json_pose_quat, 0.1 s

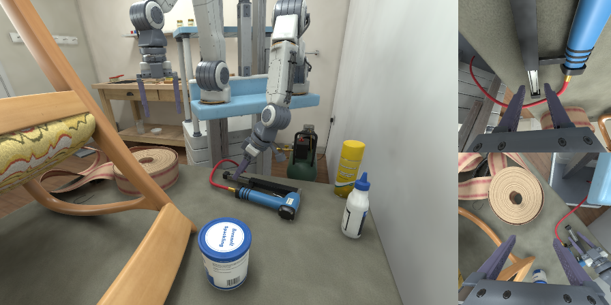R 454 -393 271, 0 0 -100, 0 100 0, 80. L 518 -177 41, -37 -33 -87, 67 -75 0, 40. Camera 1127 -414 417, -86 29 -41, 33 94 -4
{"right": {"position": [0.454, -0.393, 0.271], "rotation": [0.000, 0.000, -1.000, 0.000], "gripper": 0.080}, "left": {"position": [0.518, -0.177, 0.041], "rotation": [0.090, 0.903, 0.345, -0.240], "gripper": 0.040}}

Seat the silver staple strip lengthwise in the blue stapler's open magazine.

{"left": {"position": [0.517, -0.177, 0.040], "rotation": [0.090, 0.902, 0.347, -0.240], "gripper": 0.044}}
